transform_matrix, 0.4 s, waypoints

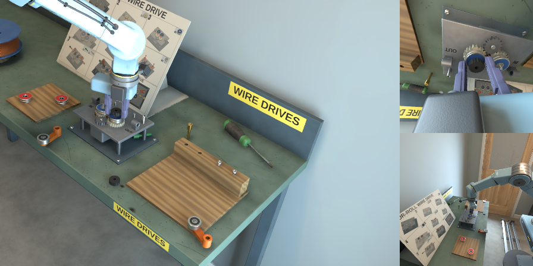R 632 27 91, -2 0 -100, -42 91 1, 32. Base. Camera -2 -619 707, 68 44 -59, 62 -77 14
matrix: -0.906 -0.422 -0.017 0.632 -0.422 0.907 0.002 0.027 0.015 0.009 -1.000 0.091; gripper: 0.032
base: 0.000 0.000 0.000

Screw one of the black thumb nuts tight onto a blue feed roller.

matrix: -0.205 -0.978 -0.020 0.641 -0.979 0.205 0.007 0.038 -0.002 0.020 -1.000 0.091
